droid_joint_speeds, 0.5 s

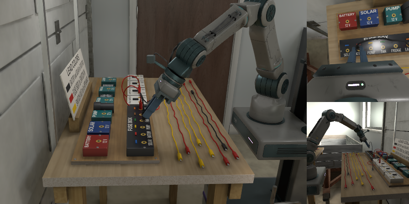R joints -42 31 -4 83 -27 42 56, 616 360 893, 55 1 -84, -1 -100 -2, 11. Torso joints 329. Base. Camera 672 1223 1266, -8 -93 -36, -100 7 3

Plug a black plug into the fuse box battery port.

[-0.05, 0.04, -0.06, 0.08, -0.09, -0.11, 0.08, 1.00, 0.000, 0.000, 0.000, 0.000]
